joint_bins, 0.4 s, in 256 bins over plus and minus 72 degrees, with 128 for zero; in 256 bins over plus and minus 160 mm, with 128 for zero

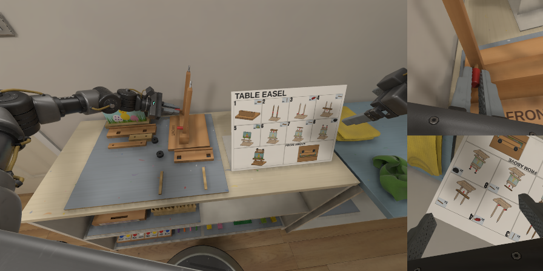R joints 146 53 -123 123 -70 2 107, 531 -360 1054, 57 0 -82, -63 64 -44, 110. L joints 87 49 -108 81 -7 31 -136, 677 225 863, 37 -84 -41, -86 -14 -49, 11. Torso joints 605. Camera 129 12 1301, 68 11 -73, 15 -99 0

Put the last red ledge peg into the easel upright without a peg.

128 128 128 128 128 128 128 255 127 126 128 128 128 126 128 1 128
